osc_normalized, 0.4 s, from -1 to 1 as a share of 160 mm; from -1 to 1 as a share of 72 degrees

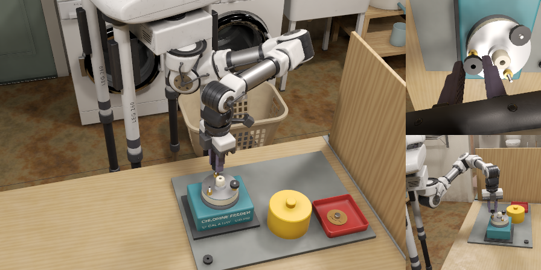R 594 -119 168, 0 -1 -100, 100 -7 0, 24. Base. Camera 1411 -679 1110, -64 41 -65, 54 84 0

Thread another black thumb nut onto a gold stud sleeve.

[0.001, 0.000, -0.048, 0.000, 0.000, 0.000, 0.83, 0.000, 0.000, 0.000]
